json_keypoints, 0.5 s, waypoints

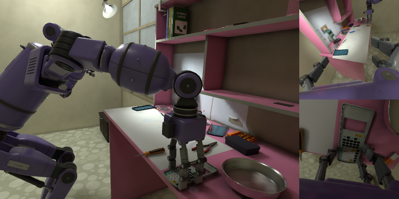R 439 -755 23, -1 -1 -100, 3 -100 1, 72. L 433 167 248, 40 -84 -36, -91 -41 -5, 128. Camera 148 -1121 328, 44 87 -21, 89 -45 2
{"right": {"points": [441.0, -754.2, 143.3, 438.1, -709.7, 22.8, 440.5, -801.2, 23.8]}, "left": {"points": [385.6, 267.9, 291.1, 365.7, 136.5, 244.0, 500.7, 196.8, 251.3]}}

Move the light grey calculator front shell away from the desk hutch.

{"right": {"points": [440.8, -754.2, 140.0, 438.1, -712.3, 19.6, 440.3, -798.6, 20.5]}}
